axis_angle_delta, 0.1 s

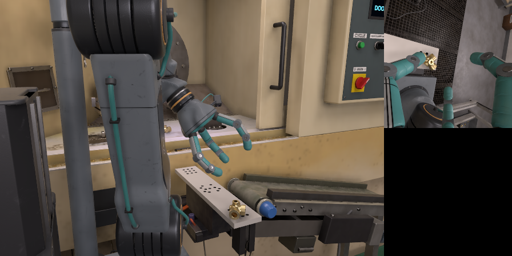R 247 31 1034, 51 -43 -74, -27 -90 33, 80, tips 0 -48 146, 41 24 147, -41 24 147. Camera -68 -499 1238, 38 90 -22, 92 -39 0

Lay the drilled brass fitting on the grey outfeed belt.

position: 0.0 0.0 -2.5; gripper: 8.0; thumb: 0.0 0.0 0.0; index: 0.0 0.0 0.0; middle: 0.0 0.0 0.0
